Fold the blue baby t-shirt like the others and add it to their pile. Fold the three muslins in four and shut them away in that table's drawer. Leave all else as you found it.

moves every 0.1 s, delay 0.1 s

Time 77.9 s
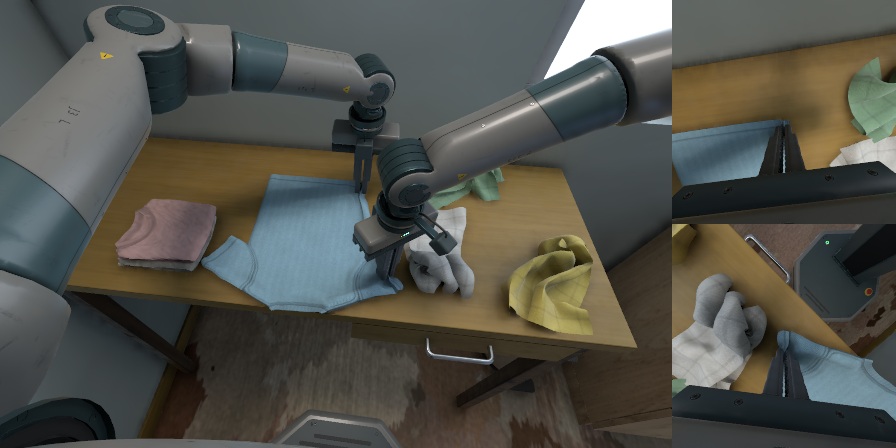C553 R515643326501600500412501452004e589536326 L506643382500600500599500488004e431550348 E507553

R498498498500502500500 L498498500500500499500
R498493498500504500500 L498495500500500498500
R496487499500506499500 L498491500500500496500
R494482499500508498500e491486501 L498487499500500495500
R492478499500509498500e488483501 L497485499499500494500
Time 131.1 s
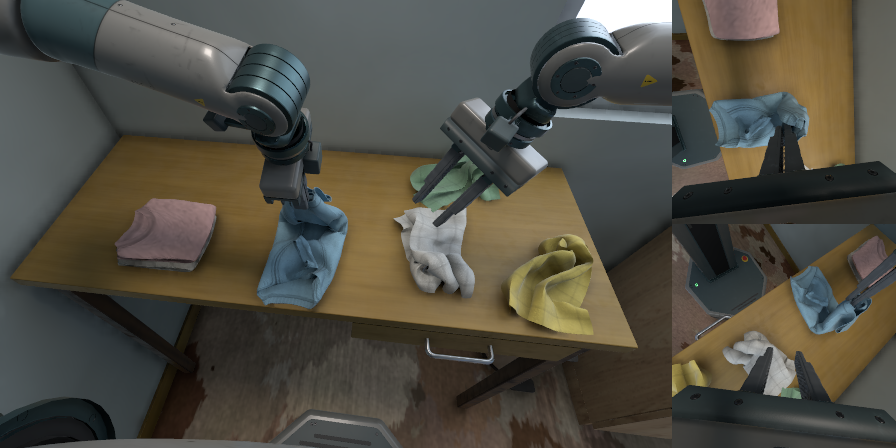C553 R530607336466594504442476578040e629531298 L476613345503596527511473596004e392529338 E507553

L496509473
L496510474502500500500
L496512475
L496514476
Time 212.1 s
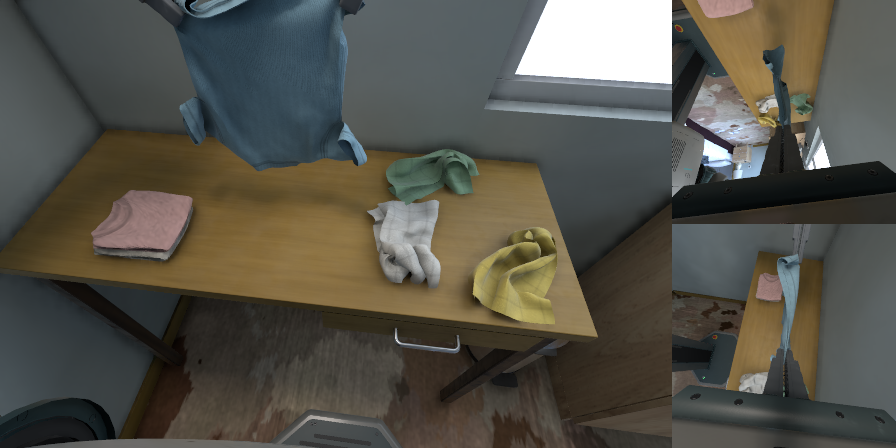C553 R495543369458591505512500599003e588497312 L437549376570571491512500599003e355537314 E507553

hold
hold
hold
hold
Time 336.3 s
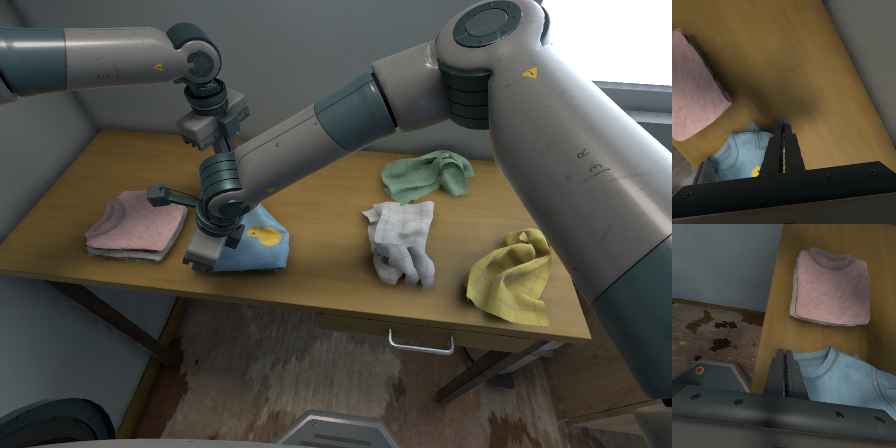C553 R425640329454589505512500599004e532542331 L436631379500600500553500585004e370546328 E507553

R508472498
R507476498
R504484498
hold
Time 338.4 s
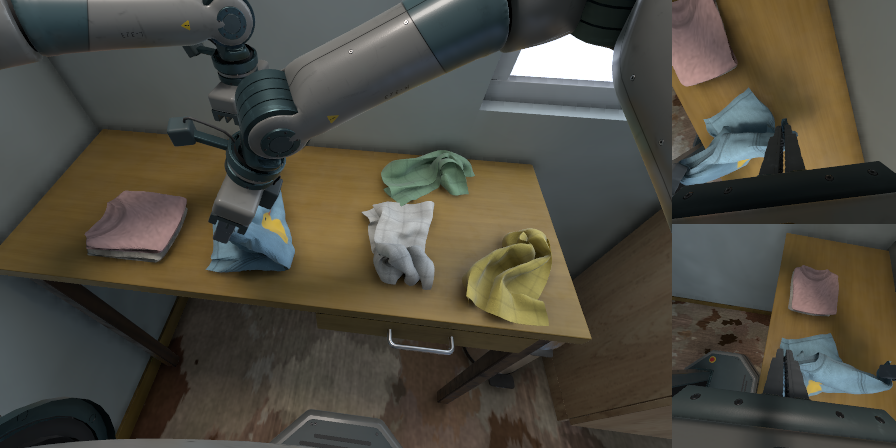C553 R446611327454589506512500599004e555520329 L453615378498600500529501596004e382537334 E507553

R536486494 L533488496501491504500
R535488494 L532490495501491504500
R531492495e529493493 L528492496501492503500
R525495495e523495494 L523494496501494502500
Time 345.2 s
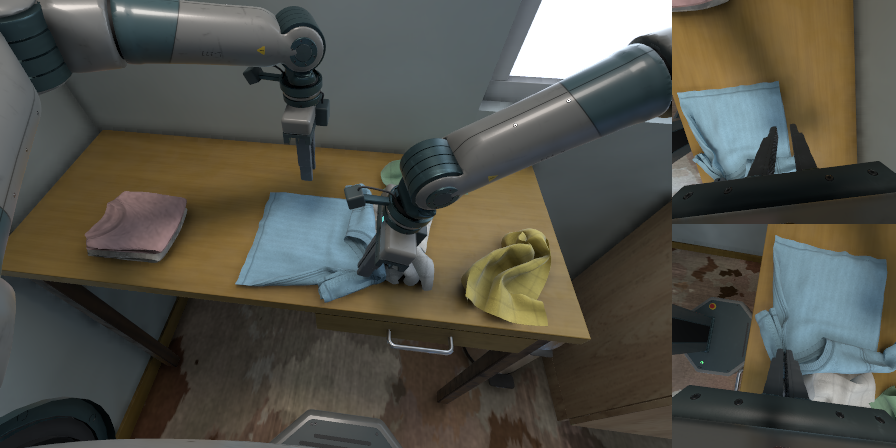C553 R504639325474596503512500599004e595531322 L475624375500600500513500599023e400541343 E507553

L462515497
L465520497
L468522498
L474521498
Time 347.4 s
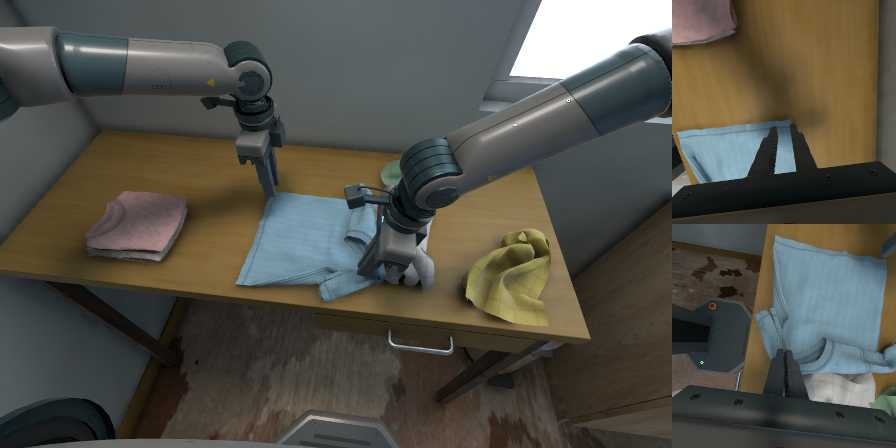C553 R504639325474597503512500599004e595530322 L456635375500600500513500599023e383548336 E507553

L501508499
L501510499
L500510499
L500511499
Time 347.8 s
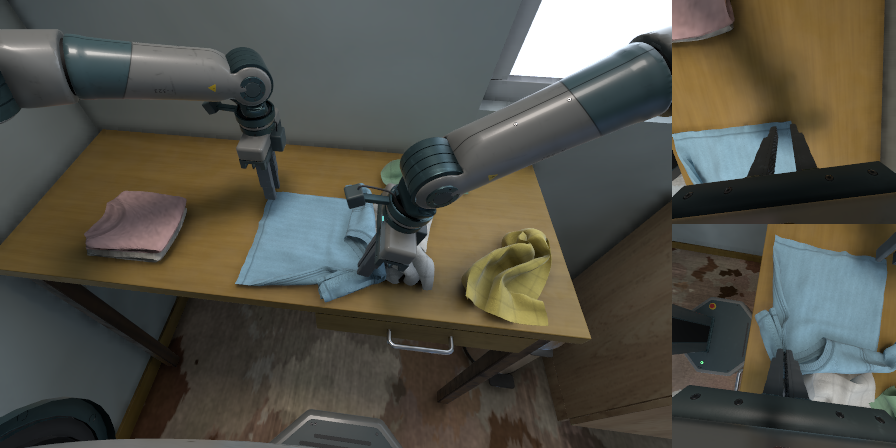C553 R504638325474597503512500599004e595530322 L456638375500600500513500599023e383548336 E507553

L500510499
L501509499
L501507499
L501504499
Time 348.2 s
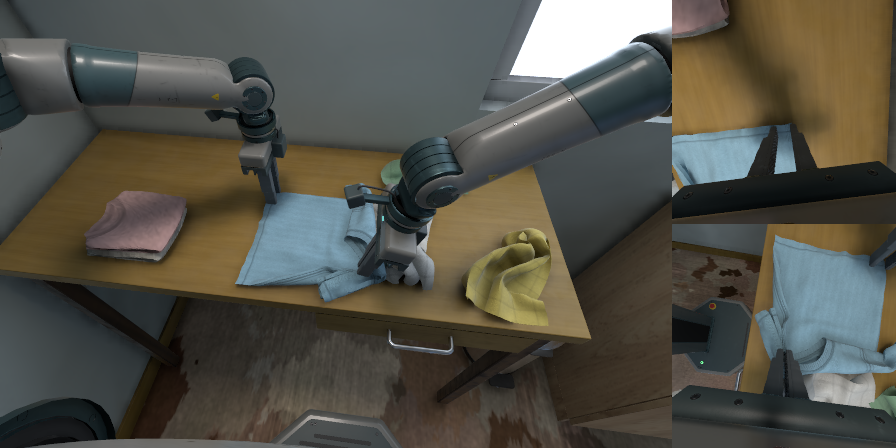C553 R504638325474597503512500599004e595530322 L456642375500600500513500599023e384550336 E507553

L500502499500500500497
L500501498
L500501498500500500492
L500500497
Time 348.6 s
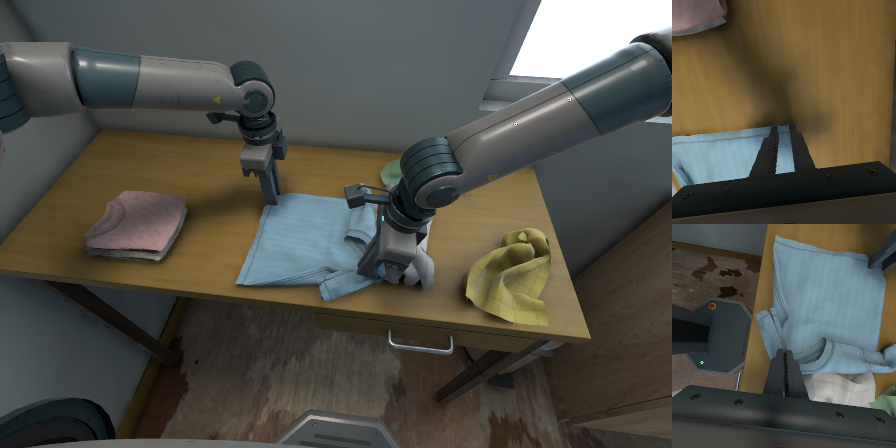C553 R504638325474597503512500599004e595530322 L456643375500600499513501599021e384551337 E507553

L500500497500500500497
L500500496
L500500496500500500497
hold
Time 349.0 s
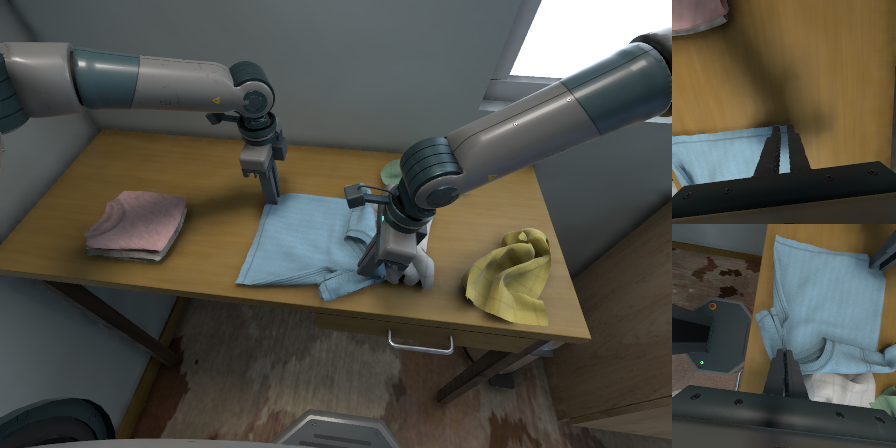C553 R504638325474597503512500599004e595530322 L456643374500600499513501599013e384551337 E507553

L500500496500500500495
L499500495500500500495
L499500494
hold
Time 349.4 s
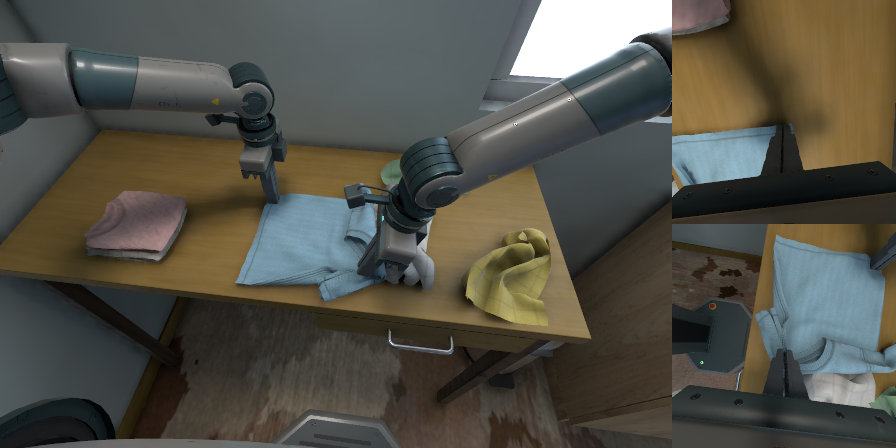C553 R504638325474597503512500599004e595530322 L456643373500600499513501599001e383551336 E507553

hold
hold
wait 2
L500496499500500501508
L500492499500500501532
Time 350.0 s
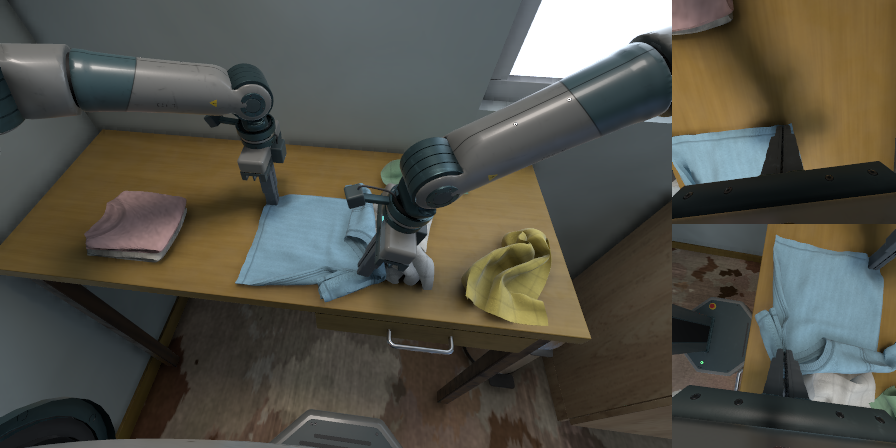C553 R504638325474597503512500599004e595530322 L456643372500600499513500599001e383551336 E507553

L501490501
L501489503
hold
hold
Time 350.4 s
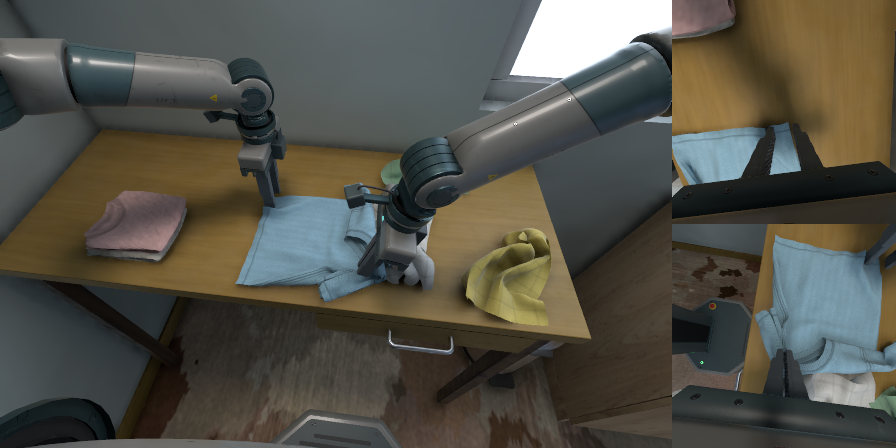C553 R504638325474597503512500599004e595530322 L456641373499600499513501599033e383550336 E507553

hold
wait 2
L500502497
L500506496
L500509494
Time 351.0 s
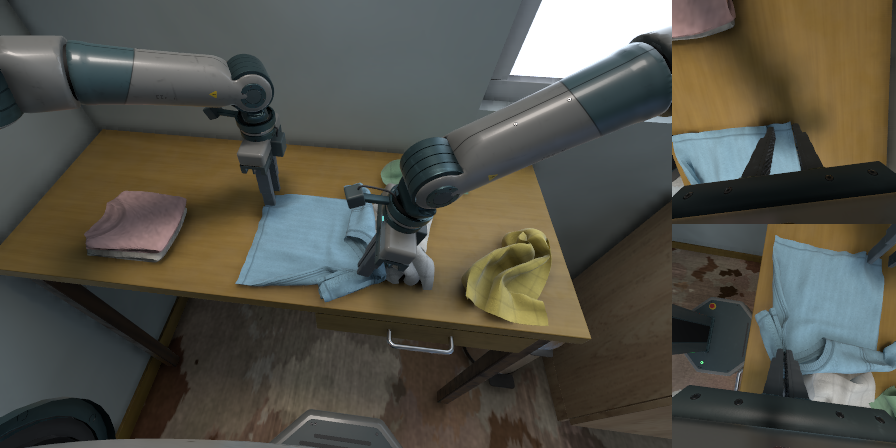C553 R504638325474597503512500599004e595530322 L456640373499600499513501599033e383549336 E507553

L500509494
L500506495
L500502497500500499493
hold
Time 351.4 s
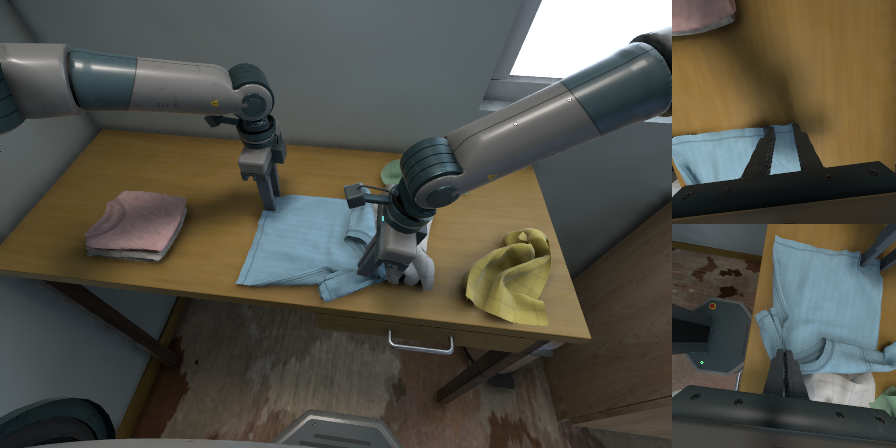C553 R504638325474597503512500599004e595530322 L456643372499600499513501599033e383551336 E507553

L500501497500500500494
L500501497
L500501497501500500496
L500501496
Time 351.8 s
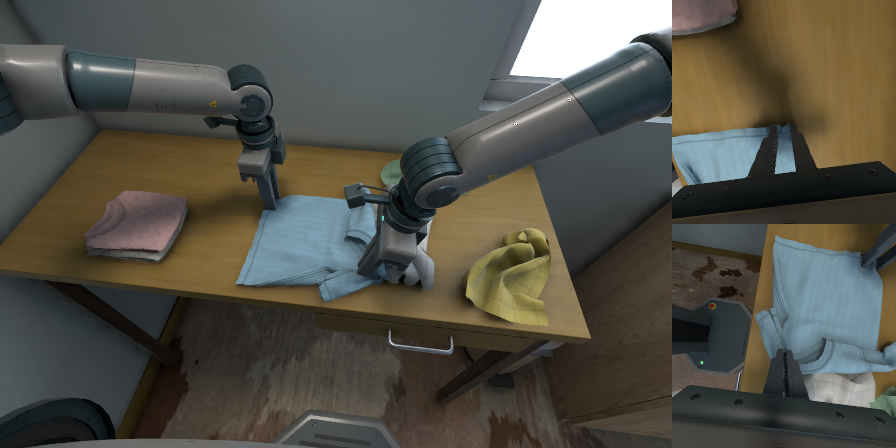C553 R504638326474597503512500599004e595530322 L456643371500600499513501599022e382551336 E507553

L500500496501500500496
L500501496
L500501496500500500497
L500500496
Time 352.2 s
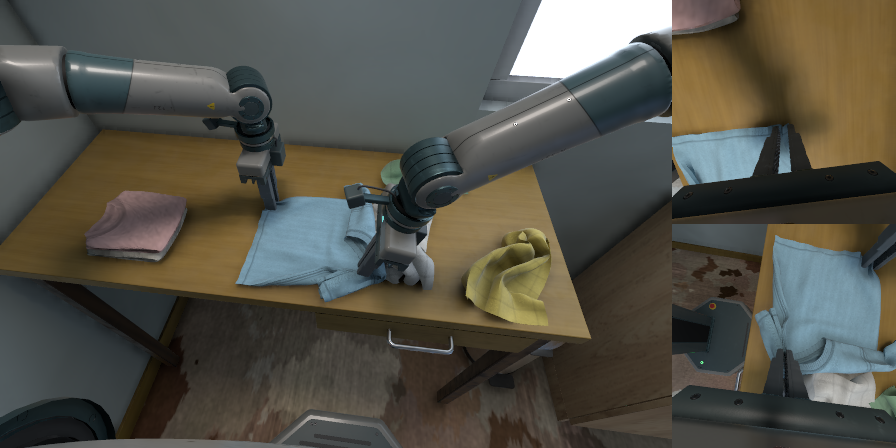C553 R504638325474597503512500599004e595530322 L455643370500600500513500599015e382551336 E507553

L500500496500500500494
L499500495500500500494
L499501494
hold
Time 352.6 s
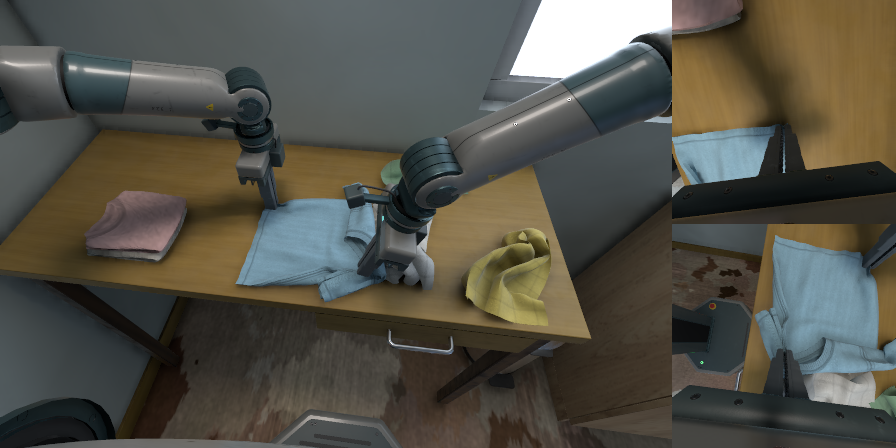C553 R504638325474597503512500599004e595530322 L455643369500600500513500599005e381551335 E507553

hold
hold
hold
R496500499 L496498499
R491501500 L492495500
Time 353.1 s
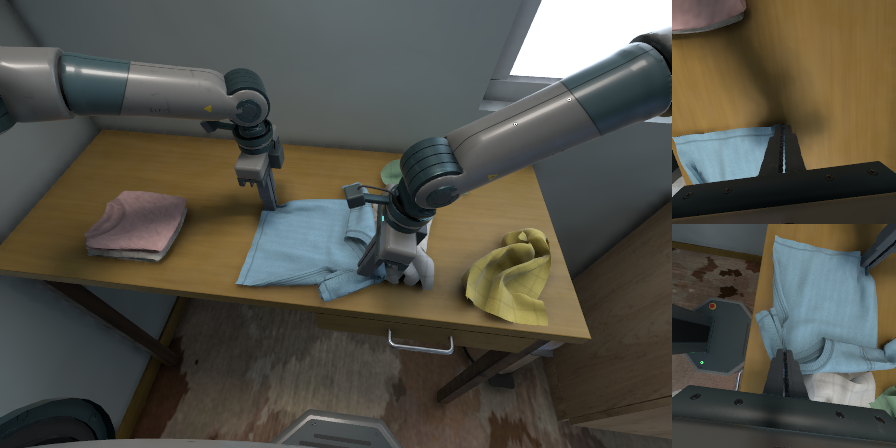C553 R504638325474597503512500599004e595530322 L455643368500600500513500599005e381551335 E507553

R485501501 L485494501
R480501501 L480495502
R477501501e476503510 L476497503e487496492
R476501502e474503510 L475498503
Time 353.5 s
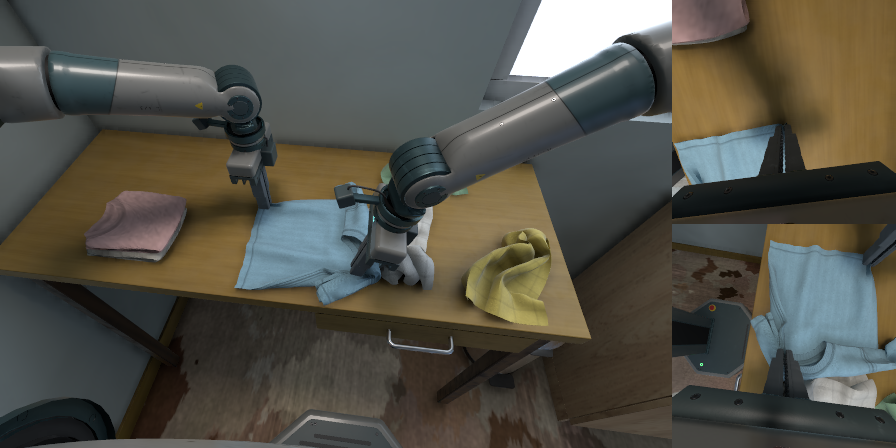C553 R500639326474597503512500599004e591531324 L451642369500600500513500599005e377551333 E507553

R476501502e475503509 L474498504
R475502502 L474499503
R475501502 L473499503
R475500502 L473499503
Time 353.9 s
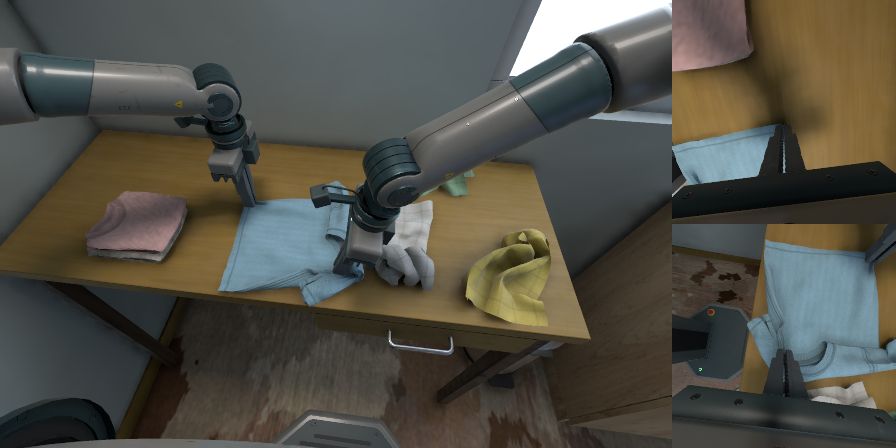C553 R492640327474597503512500599004e583532327 L442642370500600500513500599005e372550329 E507553

R476500502 L472498503
R476500502 L472499503
R476500501e476502505 L472499503
R477499501 L473499503
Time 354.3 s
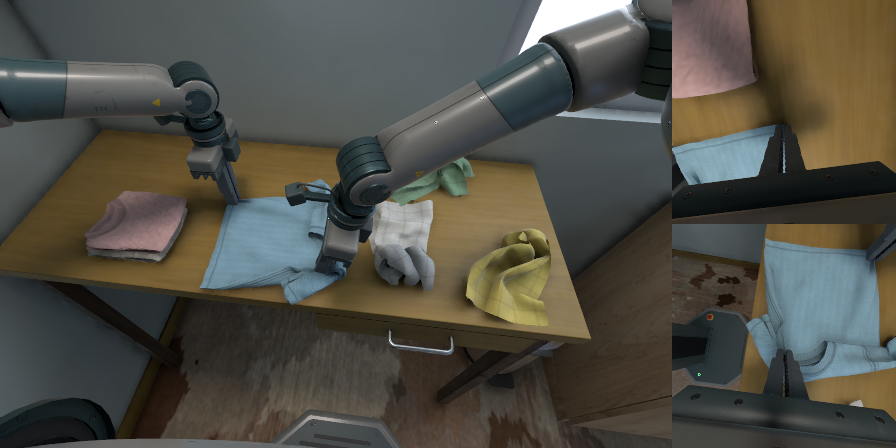C553 R483640328474597503512500599004e575534330 L433642372500600500513500599005e366550325 E507553

R480499501 L477498502e491498492
R484499501 L482498502
L490498501
L495499500
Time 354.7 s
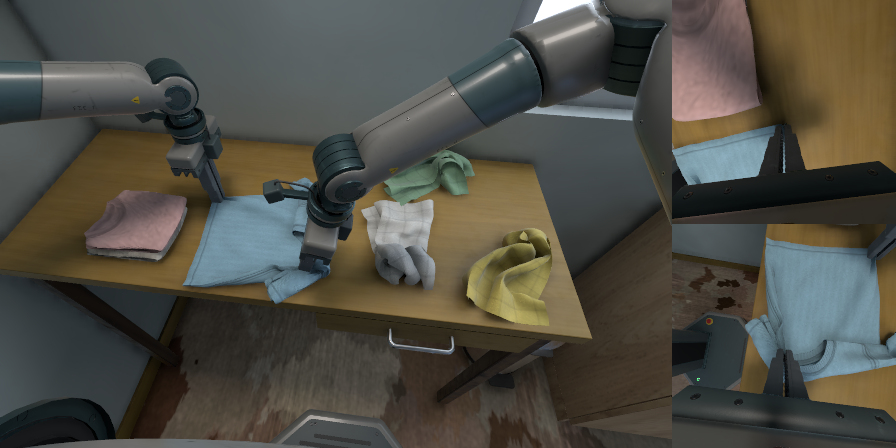C553 R476640329474597503512500599004e568533331 L424641373500600500513500599005e362549321 E507553

hold
hold
hold
hold
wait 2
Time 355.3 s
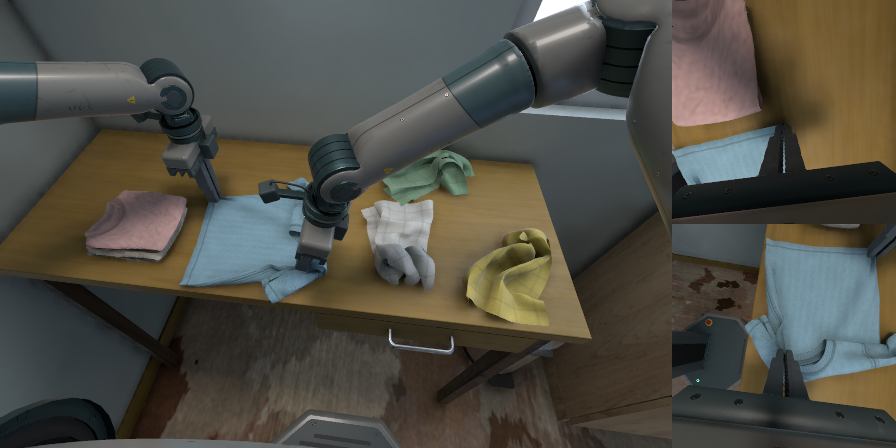C553 R475640329474597503512500599004e567534331 L423641373500600500513500599005e361549320 E507553

R502499499
hold
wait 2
R501499498500500500522
hold
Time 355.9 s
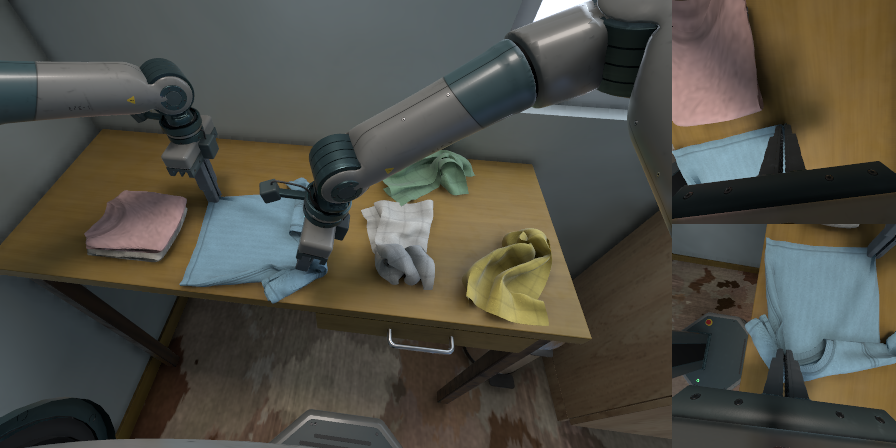C553 R475640329474597503512500599004e567534331 L423641373500600500513500599005e361549320 E507553

R501498499
R501497499
R502491499
R504483499
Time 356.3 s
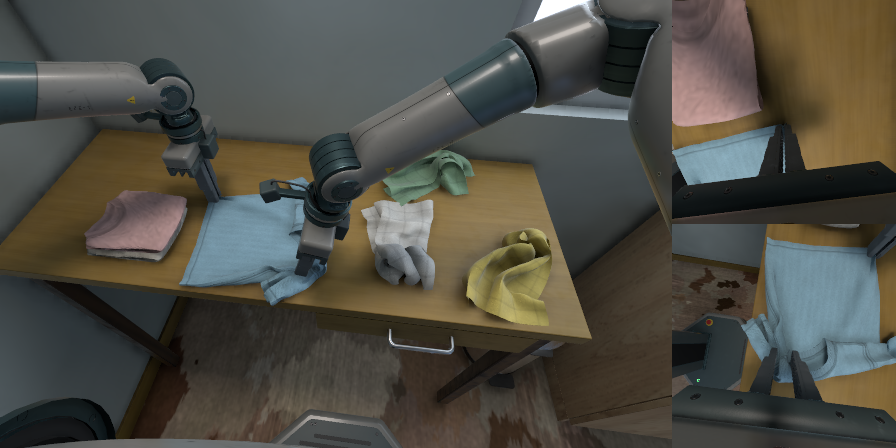C553 R475639329474597503512500599026e567533331 L423641373500600500513500599005e361549320 E507553

R506475499
R508469500500500500503
R507470503500500499500
R505473508500500498500
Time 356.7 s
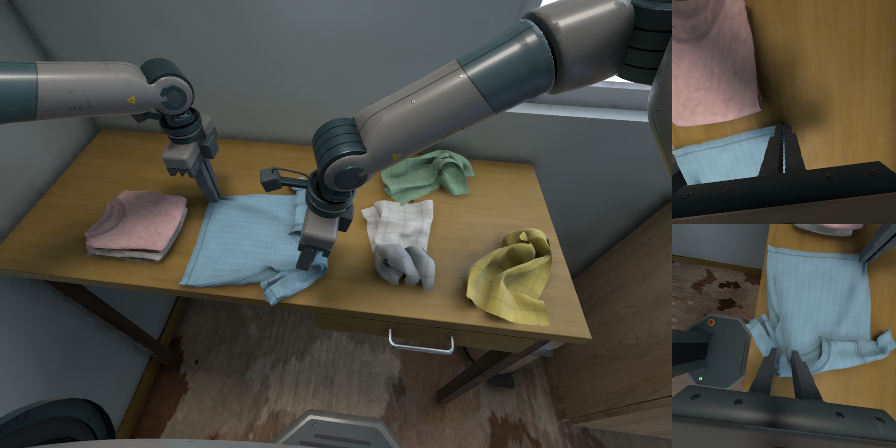C553 R477633329474597503512500599029e570529330 L423641373500600500513500599005e361549320 E507553

R503478516499500496500
R504480527499500495500e496489498
R505483536499500495500e494495500
R505485543500500495503e494499501
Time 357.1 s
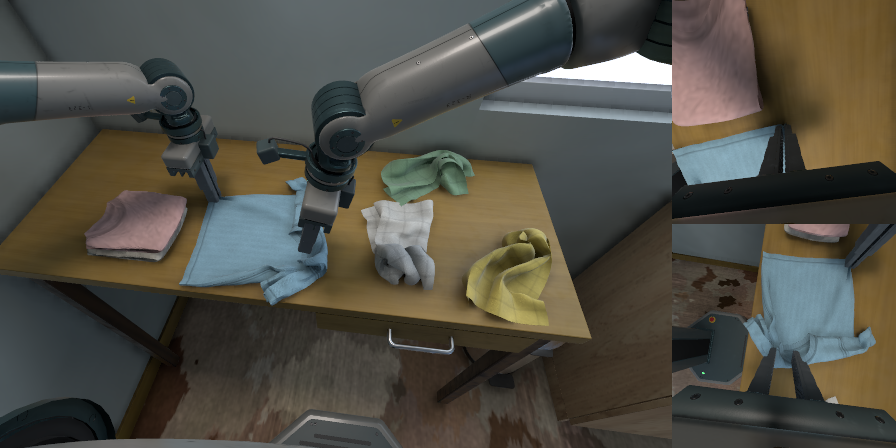C553 R478624334478597502512500599029e571523329 L423641373500600500513500599005e361549320 E507553

R505488547500500495500e491505503
R505491548500500495500e488508504
R505495546500500496500e487508504
R504498543500500496500e485512505
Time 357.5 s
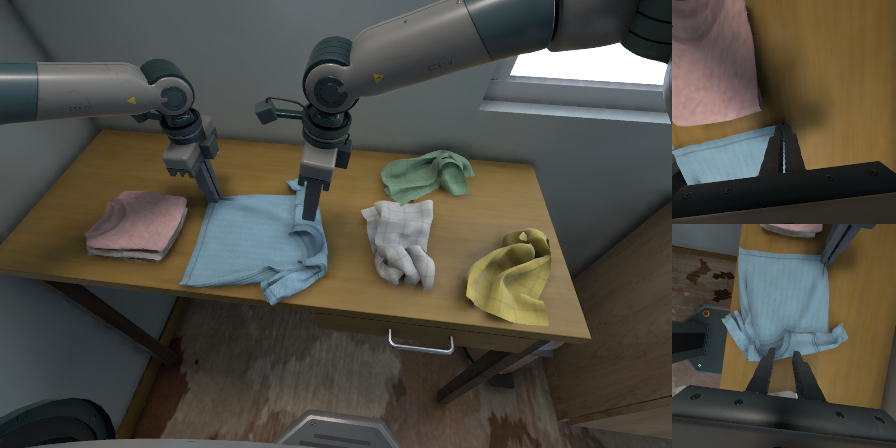C553 R480620350484599501512501599032e568524329 L423641373500600500513500599005e361549320 E507553

R502501541e482514506
R500504540500500497500
R499507538501500497500
R497509535501500497503
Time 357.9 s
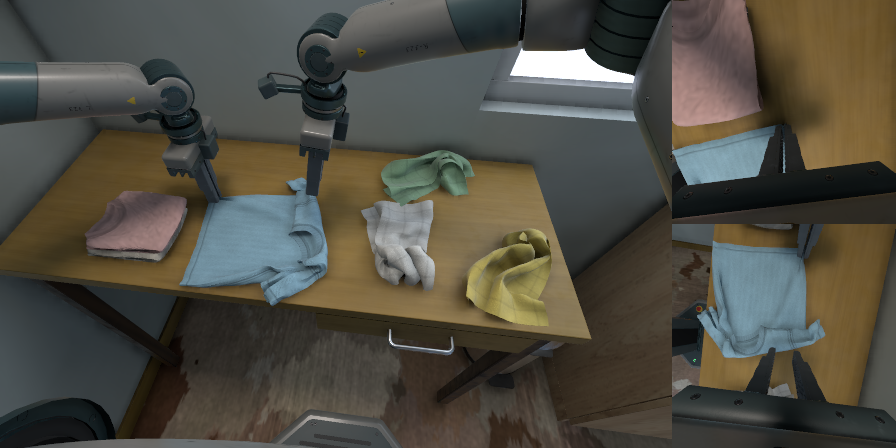C553 R480621365488599500512501599032e563528331 L423642373500600500513500599005e361549320 E507553

R497509529
R498508522501501498500
R499505513
hold
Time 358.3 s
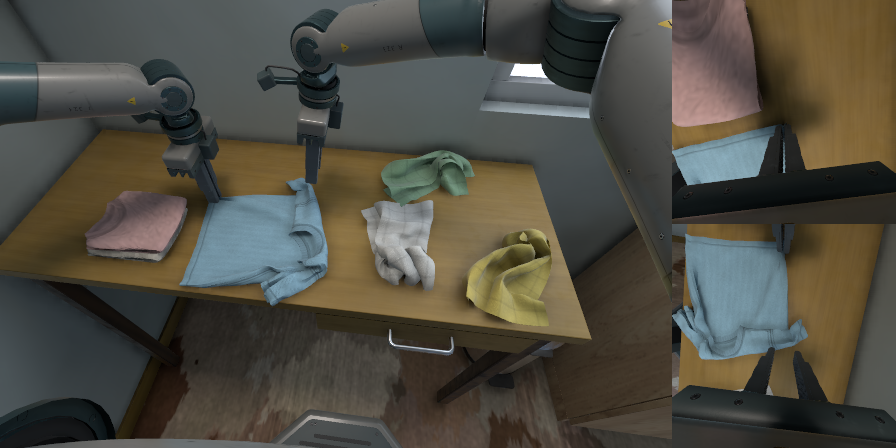C553 R479624376491600500512501599035e556533332 L423642373500600500513500599005e361549320 E507553

hold
hold
hold
hold
hold
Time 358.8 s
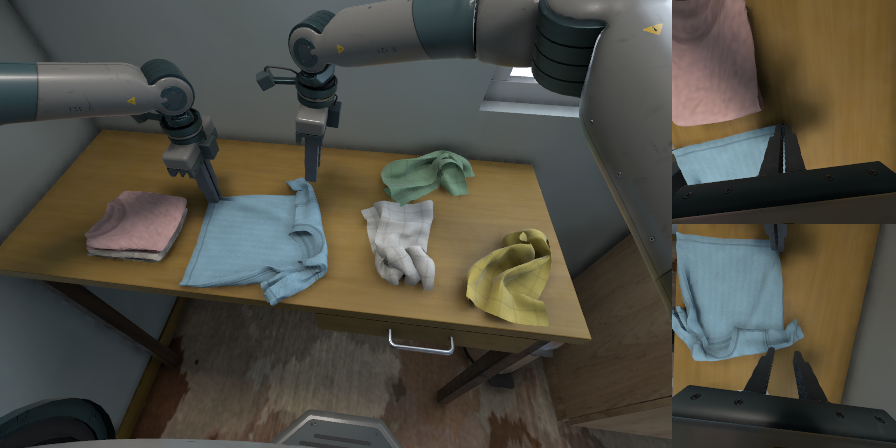C553 R479625377491600501512500599035e554534332 L423642373500600500513500599005e361549320 E507553

R494499491500500499517 L500498499500500497500
R485500482500500498540 L499497500499500492500
R476503472499499496536 L498497500498500487500
R472506466499500495530 L498497501498500483500
R471509465499500494500 L498497501498500482500
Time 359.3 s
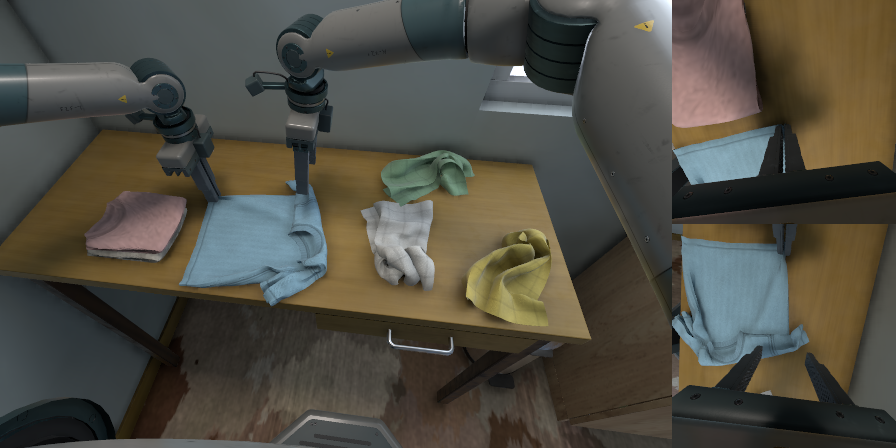C553 R475625373493600501512500599079e550533332 L422641373508600498513501599005e358550317 E507553

R473512465500500495512 L499497501498499481500
R475518467 L500497501498500481500
R478523469500500499509 L499497501498500481500
R482527473 L499497501499500483500
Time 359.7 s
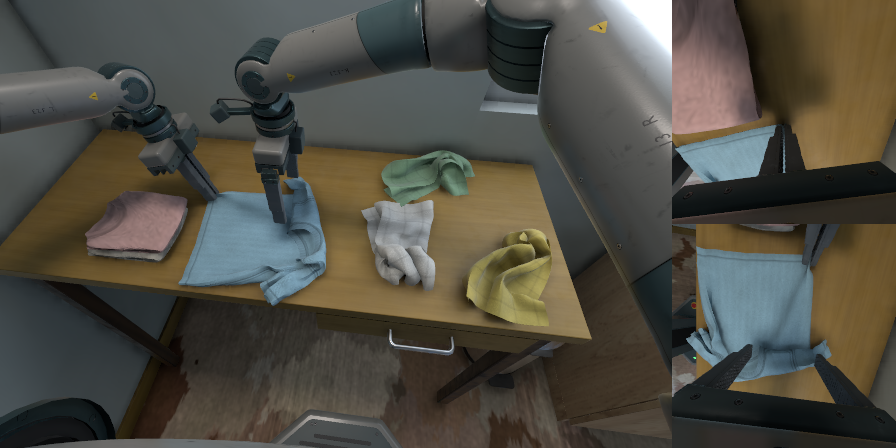C553 R465630362499600500512500599115e541533332 L422641374529596495512501599005e352554311 E507553

R486526478 L499498501499499486500
R492521485 L500499500499499491500
R498514492
R502510497e497506500
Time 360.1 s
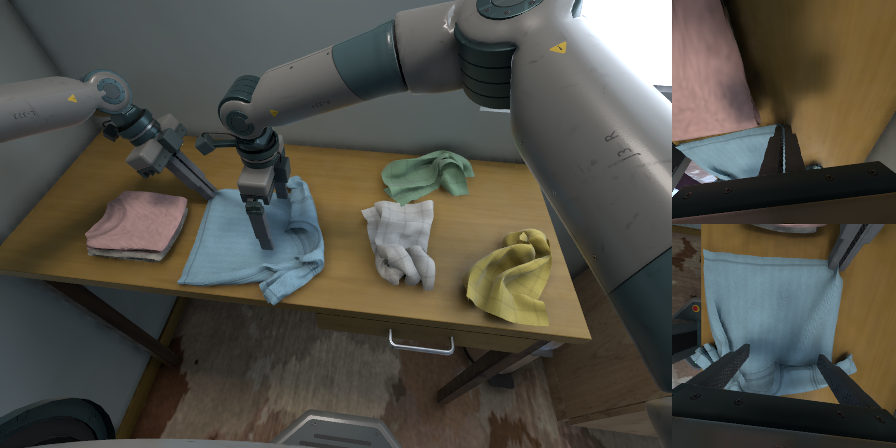C553 R460639354500600500512500599124e535538332 L421640375545589494512501599005e349558307 E507553

R504509498 L502498499
R506505499
R509502498
R514500497
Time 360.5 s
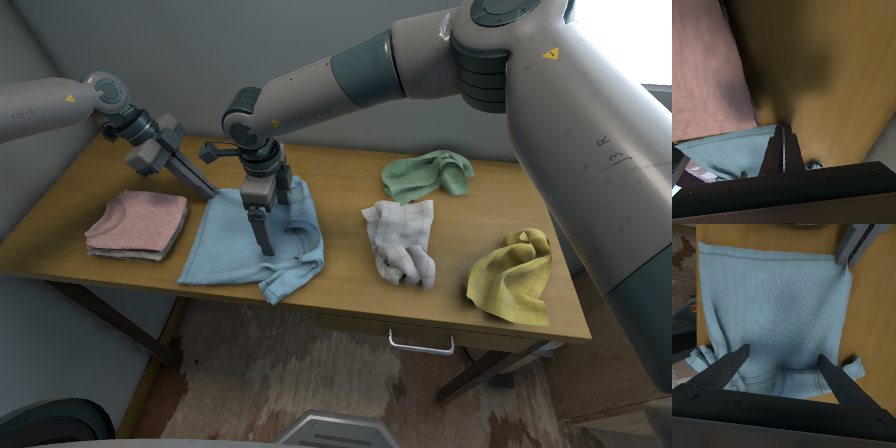C553 R460642353500600500512500599124e535538332 L421640375546588494512501599005e349558307 E507553

R519499497
R523499496
R526499496
R527499496
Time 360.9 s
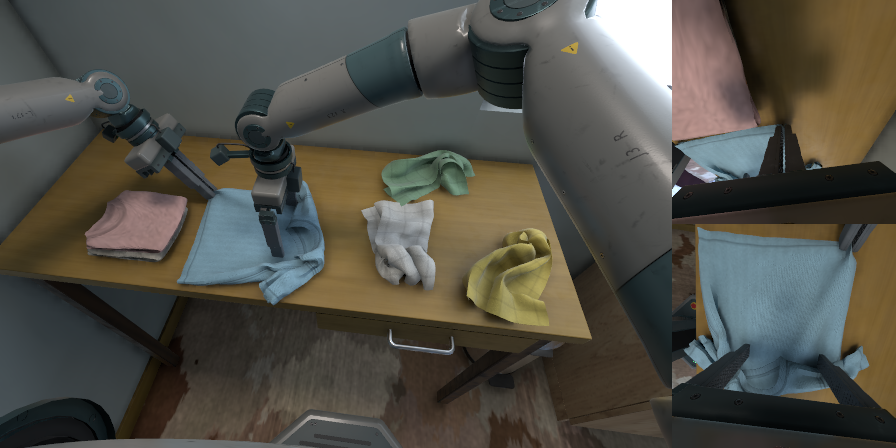C553 R466642353500600500512500599124e540537332 L422640375546588494512501599005e349558307 E507553

R527499496
R527499496
R527499496
R527499495
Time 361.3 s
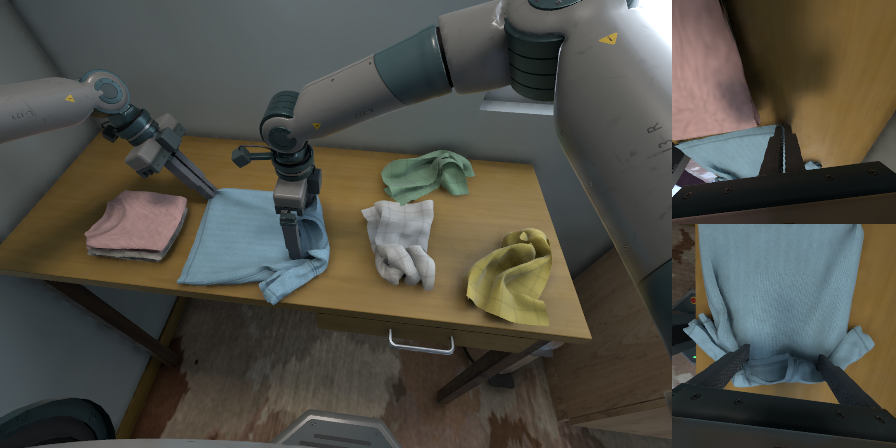C553 R475642352499600500512500599124e549535332 L421640375546588494512501599005e349558307 E507553

R528499495
R528499495
R527499496
R527498496e520495498
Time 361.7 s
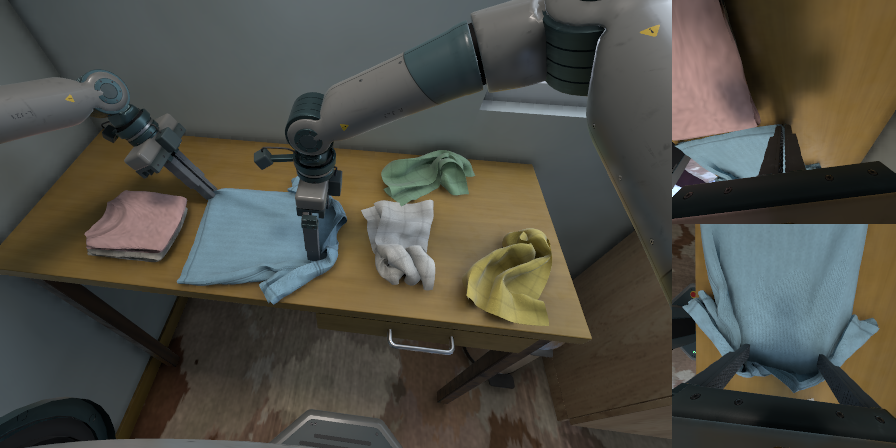C553 R484642350499600500512500599124e557534332 L421640375546588494512501599005e349558307 E507553

R527498495
R527498496
R527498496
R526498496
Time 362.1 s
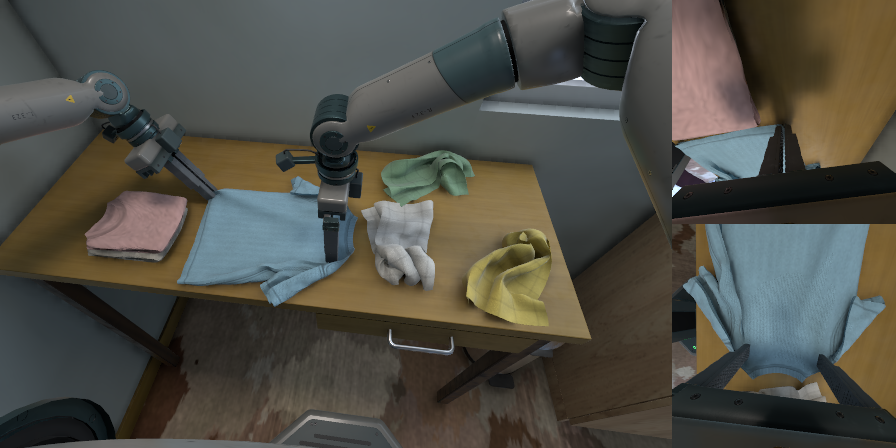C553 R493642349499600500512500599124e565532331 L421640375546588494512501599005e349558307 E507553

R524498496
R519498496
R515498497
hold
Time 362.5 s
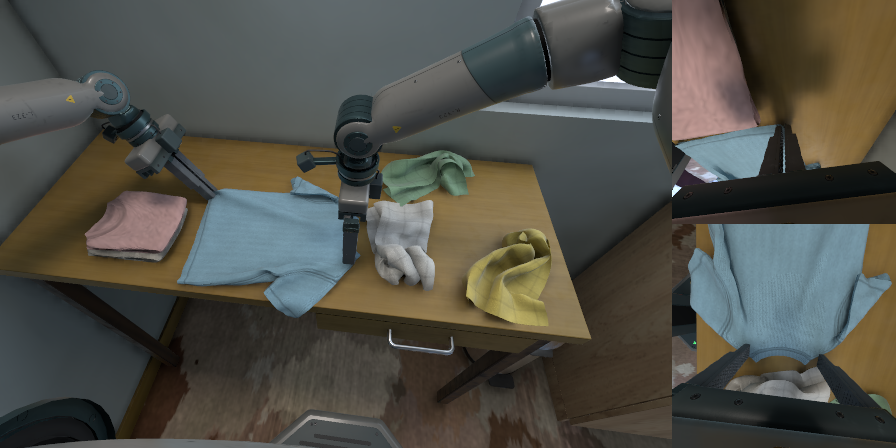C553 R501642349499600500512500599124e572530330 L421640375546588494512501599005e349558307 E507553

hold
R502499499
hold
hold
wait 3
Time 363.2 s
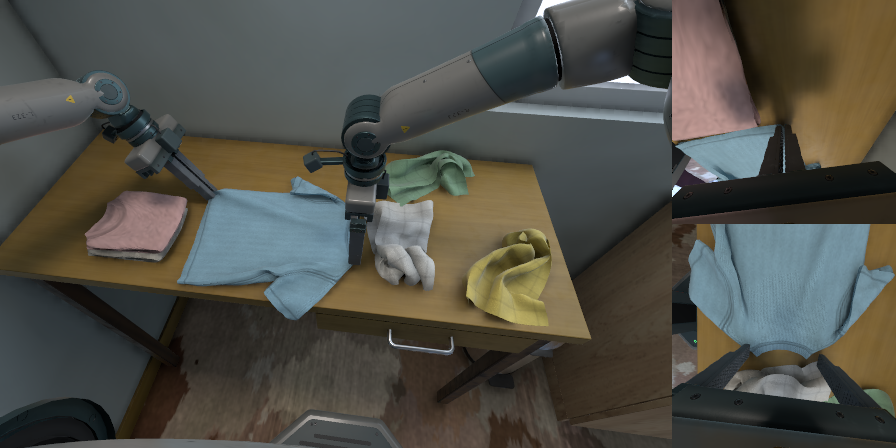C553 R503642348500600500512500599124e574530329 L421640375546588494512501599005e349558307 E507553

hold
R501491499500500501491
R502482500500500502474
R503474502501500504500
R502472505501500505485
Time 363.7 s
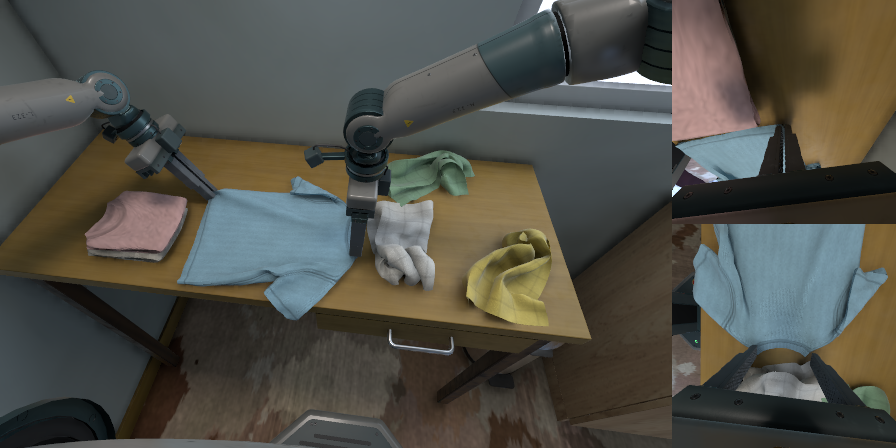C553 R503638348498600500512500599098e575529329 L421640375546588494512501599005e349558307 E507553

R497475511501500506500e511492495
R490480518500500506485
R482485527501500506500
R476489533501500506486
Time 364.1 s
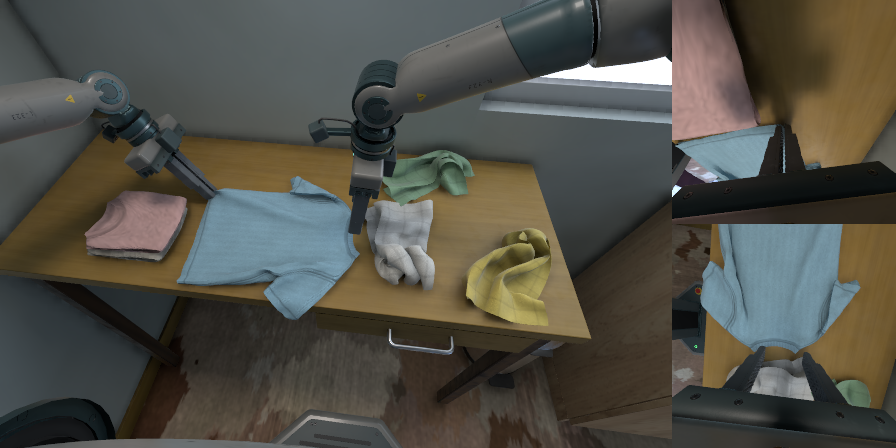C553 R501630353492600501512500599068e579525327 L421640375546588494512501599005e349558307 E507553

R470491537501500506500
R468494537501500506492
R468497534501500506500
R469499531501500505495
